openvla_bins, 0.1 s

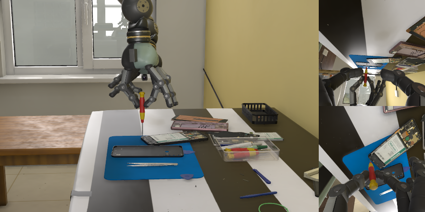R -44 -11 1175, 5 99 9, 96 -2 -28, 5, tips 0 -12 144, 23 78 145, 0 11 146, -23 78 145. L -34 -38 1350, 3 85 -53, 100 -1 5, 29, tips 0 24 129, 23 -102 129, 0 -23 131, -23 -103 129. Base. Camera 1051, 0 -97 -22

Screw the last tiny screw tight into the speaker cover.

127 128 129 128 170 139 0 128 128 128 128 128 128 128 128 128 128 128 128 128 128 128 128 128 128 59 128 128 128 128 128 128 128 128 128 128 128 128 128 128 128
